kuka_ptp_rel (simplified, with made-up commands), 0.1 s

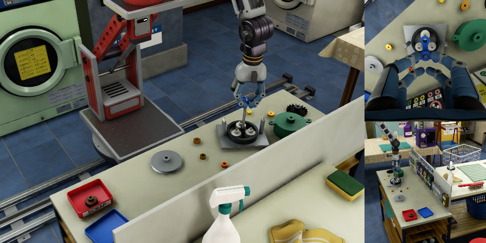R joints -2 58 89 0 33 -58, 794 20 167, 0 0 -100, 50 86 0, 18, tips 18 -16 147, 18 18 147, -18 8 144, -18 -9 144. Torso joints 565. Base. Camera 1548 -766 911, -65 45 -61, 57 82 0

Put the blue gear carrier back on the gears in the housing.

PTP_REL {A1 0.50, A2 2.59, A3 -3.03, A4 1.90, A5 2.65, A6 -2.03}
GRIP(2.9)
